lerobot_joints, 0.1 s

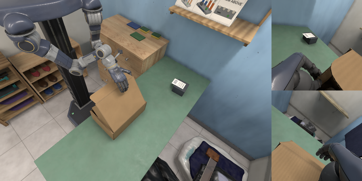R joints -58 41 25 92 -36 -94 20, 491 59 1077, 1 0 -100, 100 0 1, 79, tips 13 1 124, 21 94 125, 4 94 126, -12 95 122, -27 95 107. L joints -28 -19 6 112 -46 -51 130, 459 186 963, 76 -33 -56, -35 -93 8, 0, tips 12 -36 124, 23 -50 126, 6 -49 125, -10 -43 56, -22 -42 51. Torso joints 698. Base. Camera 893 -340 1769, -35 50 -79, 75 66 8
{"right_j1.pos": -58.1, "right_j2.pos": 41.5, "right_j3.pos": 24.7, "right_j4.pos": 91.9, "right_j5.pos": -36.0, "right_j6.pos": -93.8, "right_j7.pos": 19.8, "right_grip.pos": 82, "right_thumb_x.pos": 13.5, "right_thumb_y.pos": 0.5, "right_thumb_z.pos": 123.8, "right_index_x.pos": 20.8, "right_index_y.pos": 94.3, "right_index_z.pos": 125.1, "right_middle_x.pos": 3.8, "right_middle_y.pos": 93.8, "right_middle_z.pos": 125.6, "right_ring_x.pos": -12.2, "right_ring_y.pos": 94.9, "right_ring_z.pos": 121.7, "right_little_x.pos": -27.4, "right_little_y.pos": 94.8, "right_little_z.pos": 107.1, "left_j1.pos": -27.7, "left_j2.pos": -19.2, "left_j3.pos": 6.2, "left_j4.pos": 111.9, "left_j5.pos": -45.8, "left_j6.pos": -51.4, "left_j7.pos": 129.7, "left_grip.pos": 0, "left_thumb_x.pos": 12.1, "left_thumb_y.pos": -35.5, "left_thumb_z.pos": 123.8, "left_index_x.pos": 22.6, "left_index_y.pos": -49.9, "left_index_z.pos": 125.6, "left_middle_x.pos": 5.8, "left_middle_y.pos": -49.1, "left_middle_z.pos": 124.7, "left_ring_x.pos": -10.0, "left_ring_y.pos": -42.9, "left_ring_z.pos": 56.0, "left_little_x.pos": -21.7, "left_little_y.pos": -41.5, "left_little_z.pos": 50.7, "t1.pos": 698.1, "forward.pos": 0.0, "left.pos": 0.0, "turn_left.pos": 0.0}

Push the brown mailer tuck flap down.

{"right_j1.pos": -56.3, "right_j2.pos": 42.4, "right_j3.pos": 27.2, "right_j4.pos": 85.9, "right_j5.pos": -33.7, "right_j6.pos": -92.5, "right_j7.pos": 19.3, "right_grip.pos": 86, "right_thumb_x.pos": 16.6, "right_thumb_y.pos": -3.0, "right_thumb_z.pos": 123.8, "right_index_x.pos": 20.8, "right_index_y.pos": 94.7, "right_index_z.pos": 125.1, "right_middle_x.pos": 3.9, "right_middle_y.pos": 93.1, "right_middle_z.pos": 125.5, "right_ring_x.pos": -12.1, "right_ring_y.pos": 94.9, "right_ring_z.pos": 121.7, "right_little_x.pos": -27.5, "right_little_y.pos": 95.8, "right_little_z.pos": 107.0, "left_j1.pos": -27.7, "left_j2.pos": -19.3, "left_j3.pos": 6.7, "left_j4.pos": 112.5, "left_j5.pos": -44.5, "left_j6.pos": -51.0, "left_j7.pos": 128.4, "left_grip.pos": 0, "left_thumb_x.pos": 12.3, "left_thumb_y.pos": -63.4, "left_thumb_z.pos": 111.5, "left_index_x.pos": 20.2, "left_index_y.pos": -37.6, "left_index_z.pos": 120.1, "left_middle_x.pos": 5.0, "left_middle_y.pos": -39.5, "left_middle_z.pos": 119.1, "left_ring_x.pos": -10.1, "left_ring_y.pos": -43.2, "left_ring_z.pos": 55.9, "left_little_x.pos": -21.3, "left_little_y.pos": -41.5, "left_little_z.pos": 50.7, "t1.pos": 698.2, "forward.pos": 0.0, "left.pos": 0.1, "turn_left.pos": 0.0}
